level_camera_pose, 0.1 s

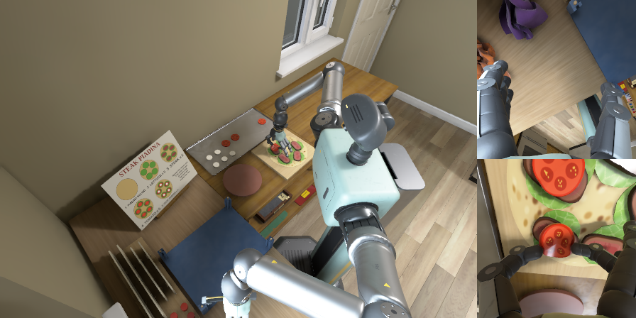R 231 1161 1069, 0 100 1, 82 1 -58, 36, tips 0 -27 129, 23 92 137, 0 27 131, -23 92 137. L 2 921 175, 0 100 0, -3 0 100, 126, tips 0 76 145, 23 -74 147, 0 -74 147, -23 -74 147. Base. Camera 1216, 1 77 64, 100 -1 0
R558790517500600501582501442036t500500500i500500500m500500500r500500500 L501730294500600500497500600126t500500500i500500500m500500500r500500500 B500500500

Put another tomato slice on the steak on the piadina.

R558792517500600501582500442022t500502499m500497499r500501500
